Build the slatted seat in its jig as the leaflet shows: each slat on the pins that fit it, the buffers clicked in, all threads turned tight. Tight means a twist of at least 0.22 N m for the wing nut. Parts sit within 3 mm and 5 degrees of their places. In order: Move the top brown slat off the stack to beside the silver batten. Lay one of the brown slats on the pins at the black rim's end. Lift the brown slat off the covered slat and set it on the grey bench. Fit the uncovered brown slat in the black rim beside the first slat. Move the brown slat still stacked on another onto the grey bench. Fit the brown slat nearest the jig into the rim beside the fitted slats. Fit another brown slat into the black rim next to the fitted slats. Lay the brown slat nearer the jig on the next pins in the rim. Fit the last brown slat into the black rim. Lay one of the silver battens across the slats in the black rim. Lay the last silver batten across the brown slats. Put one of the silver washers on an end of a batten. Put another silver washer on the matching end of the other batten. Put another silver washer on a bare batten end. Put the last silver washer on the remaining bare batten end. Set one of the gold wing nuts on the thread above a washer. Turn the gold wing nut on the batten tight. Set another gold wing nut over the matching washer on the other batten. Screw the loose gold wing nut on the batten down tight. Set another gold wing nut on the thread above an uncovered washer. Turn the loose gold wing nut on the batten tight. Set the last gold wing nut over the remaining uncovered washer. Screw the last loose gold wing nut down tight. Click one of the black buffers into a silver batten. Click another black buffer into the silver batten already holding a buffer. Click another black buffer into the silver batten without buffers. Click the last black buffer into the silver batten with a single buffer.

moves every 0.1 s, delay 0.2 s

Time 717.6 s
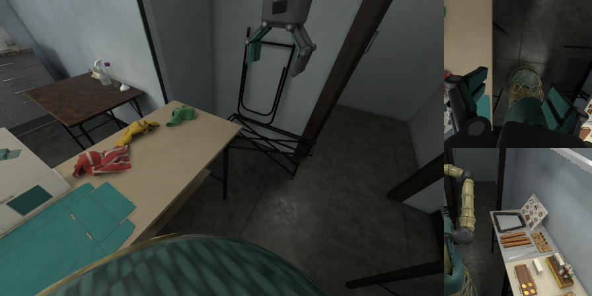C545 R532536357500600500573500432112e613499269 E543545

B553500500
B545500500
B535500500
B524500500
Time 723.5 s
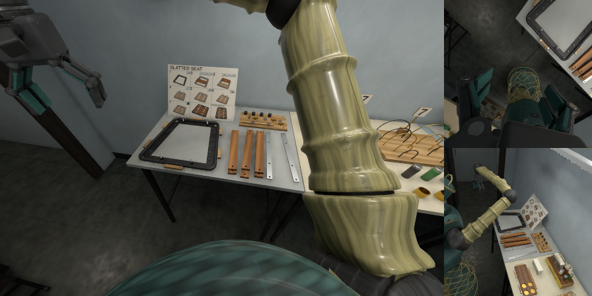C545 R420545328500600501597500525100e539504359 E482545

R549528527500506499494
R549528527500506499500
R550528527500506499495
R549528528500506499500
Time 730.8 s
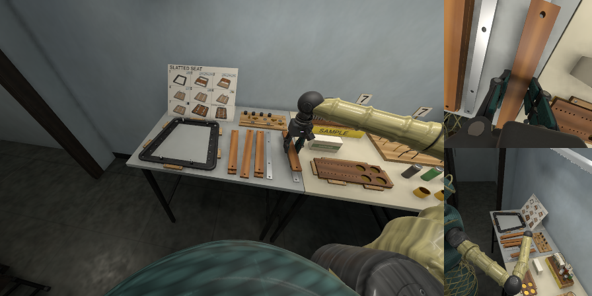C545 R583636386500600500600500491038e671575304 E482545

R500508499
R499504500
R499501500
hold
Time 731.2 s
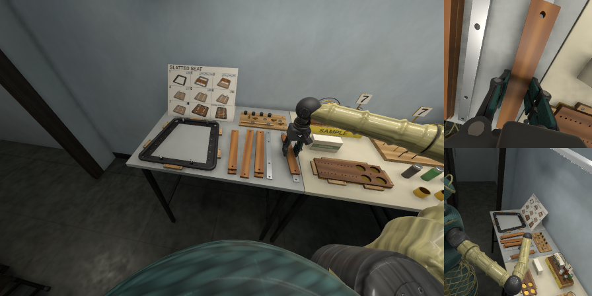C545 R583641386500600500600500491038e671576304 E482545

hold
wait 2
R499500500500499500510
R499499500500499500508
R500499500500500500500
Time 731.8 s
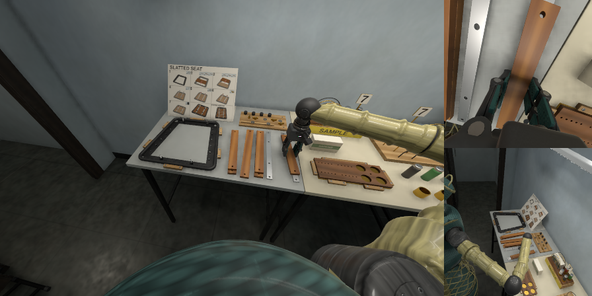C545 R583641386500600500600500491038e671576304 E482545

hold
R499498499
R499494499
R499486500
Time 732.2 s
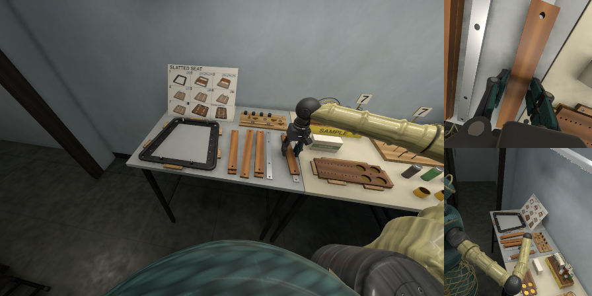C545 R583641387500600500600500491046e671576304 E482545

R499478500
R489475501500501500500
R470477503500502500500
R453484505500503500500e482487537
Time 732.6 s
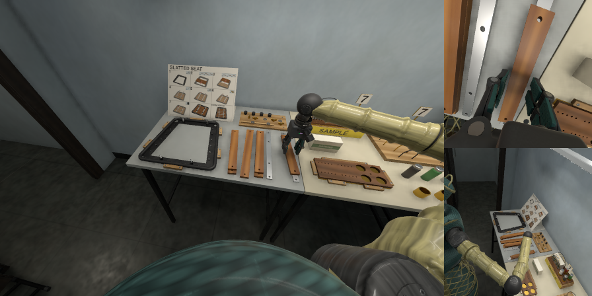C545 R583636386500600500600500491046e671575304 E482545

R444493506500504500500
R441499505500505500503
R441499506500505500500
R445502506500504500500
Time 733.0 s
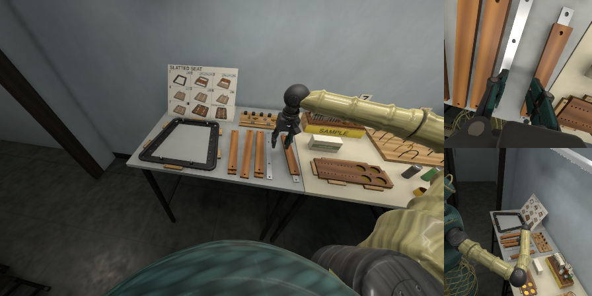C545 R565629388500600500599500487046e663570318 E482545

R450505506
R459506504500501501500
R470506502500501501500
R482505501
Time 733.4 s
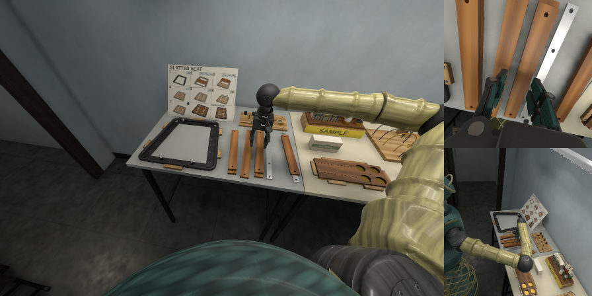C545 R541630391501600500598499481049e649564337 E482545

hold
R499500500
hold
R500500500
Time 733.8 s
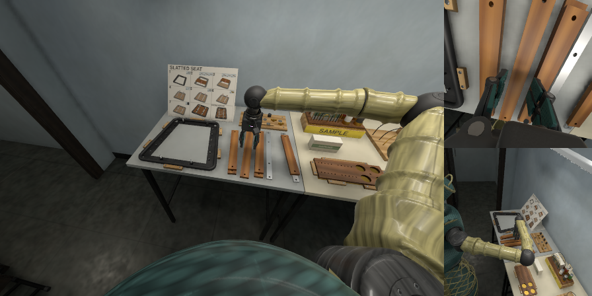C545 R532632392500600500598500480049e642562344 E482545

hold
hold
R501500500
hold
R501500499
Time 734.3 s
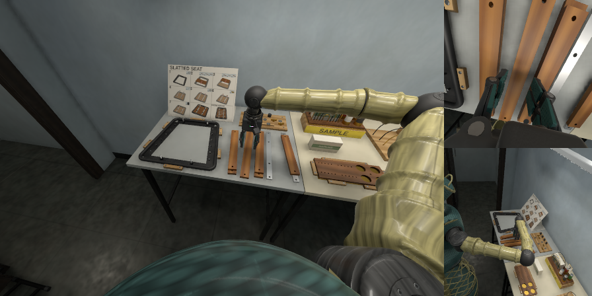C545 R533632392500600500598500480049e643562344 E482545

R500499499
R499499500
R499501500500500500497
R499510500e500507501
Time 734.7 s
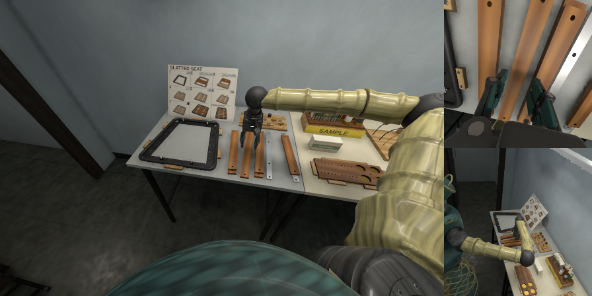C545 R533632392500600500598500480049e643562343 E482545

R499518500
R499520500
R500518500
R500514499
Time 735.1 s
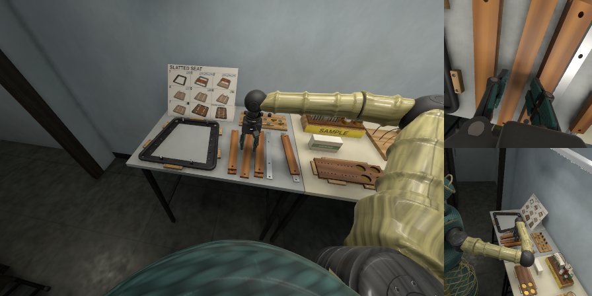C545 R533637392500600500598500480046e643564344 E482545

R499510499
R499505499
R500502500
hold
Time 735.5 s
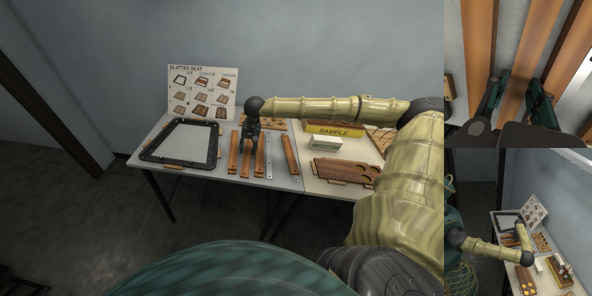C545 R533643392500600500598500480046e642566345 E482545

R500500500500500500460
R500500499500500500460
R499499499500500500460
R499499500500500500490
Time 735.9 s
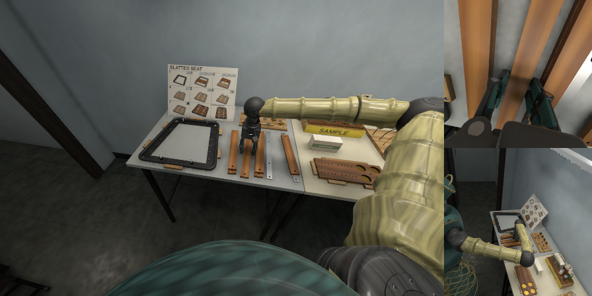C545 R533643392500600500598500480039e642566345 E482545

R499499500500500500490
R500499499500500500490
R500499499
hold
hold
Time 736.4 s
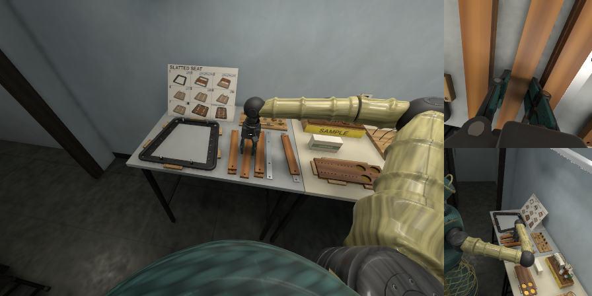C545 R533643392500600500598500480038e642566344 E482545

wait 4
R499499500
hold
hold
hold
R499494499
R499488499
R500478500
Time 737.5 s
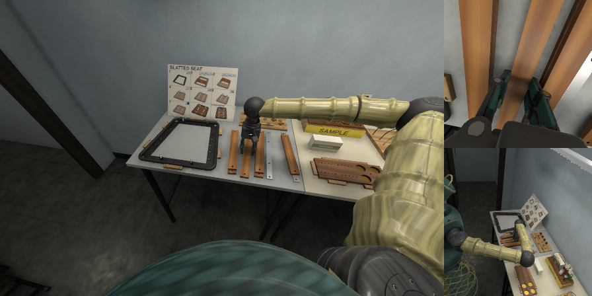C545 R533643392500600500598500480038e642566345 E482545

R496470500500502499500
R478470498500511499500e486488512
R457476496500521500500e470488525
R442486495500531500500e456487534
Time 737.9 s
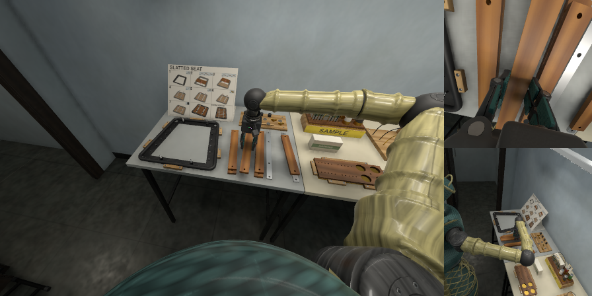C545 R531633392500600500597500477038e642563344 E482545

R437495494500537500500e449487536
R435499493500539500500e447487534
R434499493501539501500e443490532
R434500493501539501500
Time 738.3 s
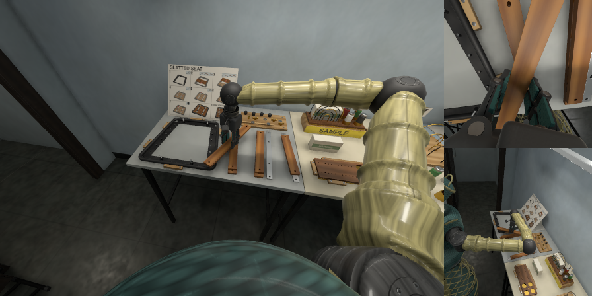C545 R506628389501600500575499434038e625557357 E482545

R433500494500540501500
R433500494500540501500
R435501494501538501500e438493518
R440505494501531501500e442500515
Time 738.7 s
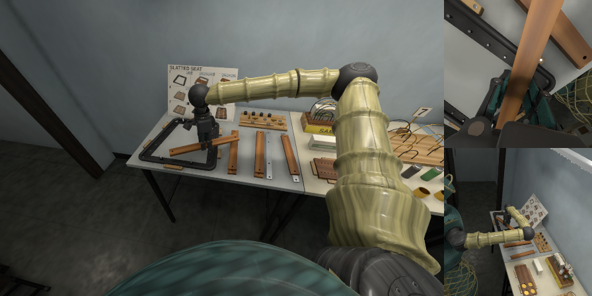C545 R477628387501600500524500403038e599552371 E482545

R448510494500522501500
R461512496500511501500
R474511498
R487506499
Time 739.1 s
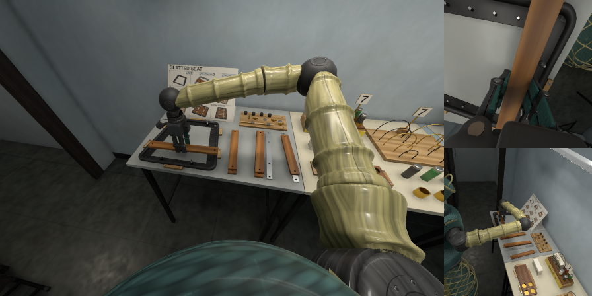C545 R455631384501600500485500401038e573551377 E482545

hold
hold
R501500500500501500500
hold
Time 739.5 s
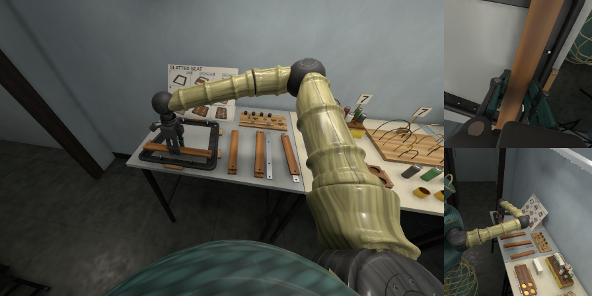C545 R448634384500600500482500402038e566552379 E482545

R500500500500500500500
R500499500
hold
R501499501
hold
R500500500
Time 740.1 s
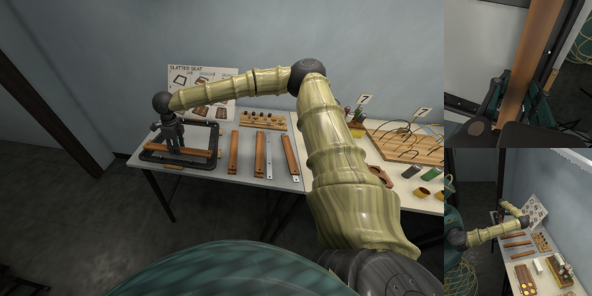C545 R448634384500600500482500402038e566552379 E482545

hold
hold
hold
R500510499
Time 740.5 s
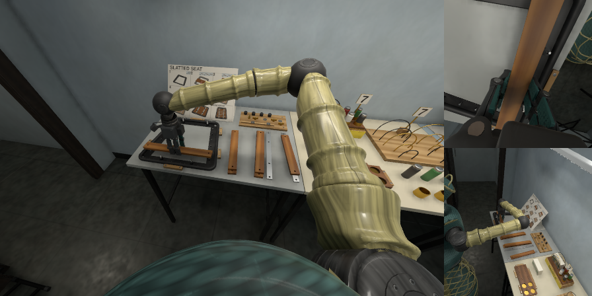C545 R448634384500600500482500402038e566552379 E482545

R500519499
R500519499
R500512500
R499506499
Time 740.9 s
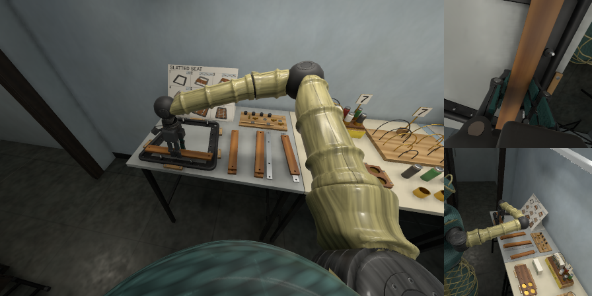C545 R448639384500600500482500402038e566554379 E482545

R499504500
R500503500
hold
hold
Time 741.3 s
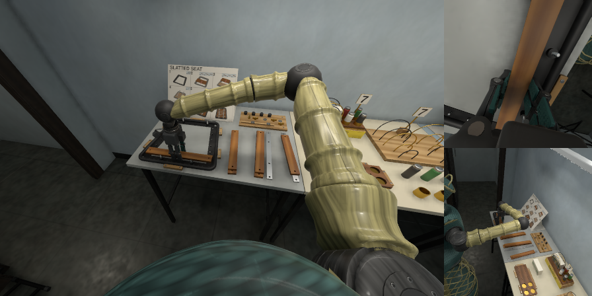C545 R448643384500600500482500402038e565556379 E482545

hold
R500499500500500500510
R500499500500500500508
hold
hold
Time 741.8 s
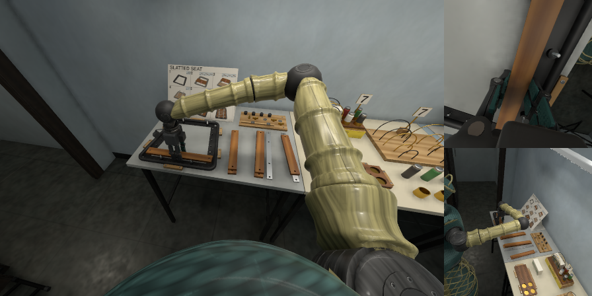C545 R448643384500600500482500402040e565556379 E482545

hold
R500495500
R500489500
R500479499e503492498
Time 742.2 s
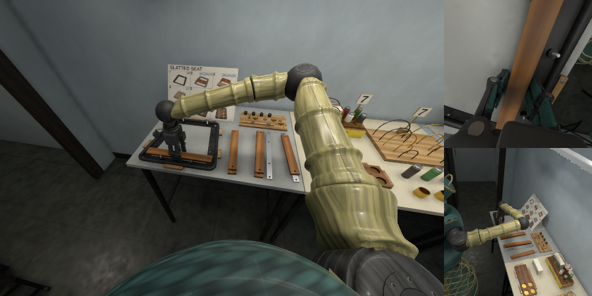C545 R448642384500600500482500402046e565556379 E482545

R504472500500498500500e508489497
R524473502500490500500e526491495
R546480503500480500500
R559489504500473500500
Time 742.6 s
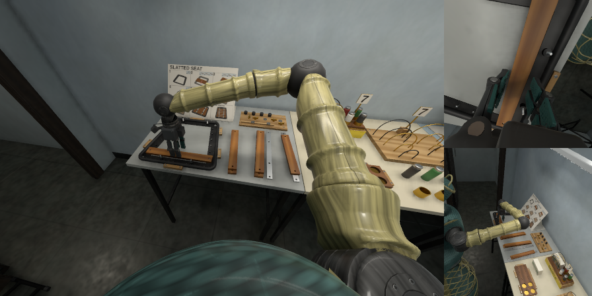C545 R449634384500600500483500401047e567552378 E482545

R563496504500469500500
R564500504499467499500e563509481
R565501504499467499500e561511478
R565501505500467499500e561510474
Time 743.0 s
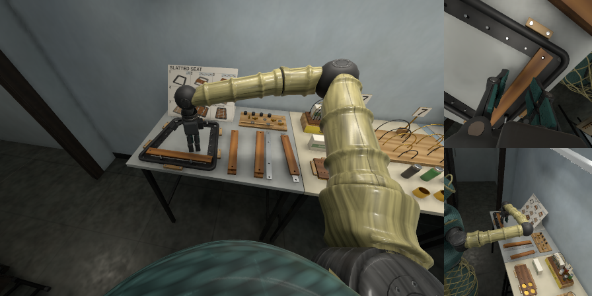C545 R472629385499600501520501402047e591552373 E482545

R565500505500467499500e558510471
R566500504500467499500e557511467
R565500504500467499500e556511464
R565500505500467499500
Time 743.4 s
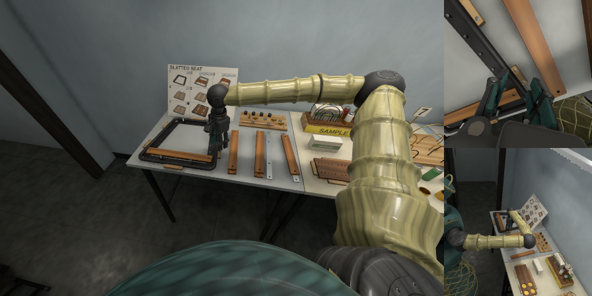C545 R500629387499600500565501424046e618556362 E482545

R563501505500468499500
R558504504500474499500
R551508503500481499500
R539509502500489499500
